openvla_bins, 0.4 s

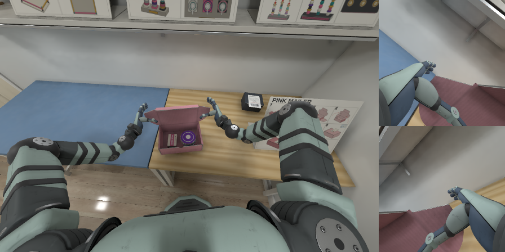R 72 -102 682, -94 -25 23, 34 -80 50, 81, tips 13 -31 88, 18 110 89, 3 111 91, -11 111 88. L -193 -76 669, 84 -44 32, 54 69 -49, 81, tips 13 31 89, 18 -110 89, 3 -110 90, -11 -111 87. Base. Head -6 55. Camera 677, 0 -57 -82

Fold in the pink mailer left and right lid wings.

127 129 129 126 123 132 255 128 128 128 128 128 128 128 128 128 128 128 128 128 128 128 128 128 128 255 128 128 128 128 128 128 128 128 128 128 128 128 128 128 128 128 128
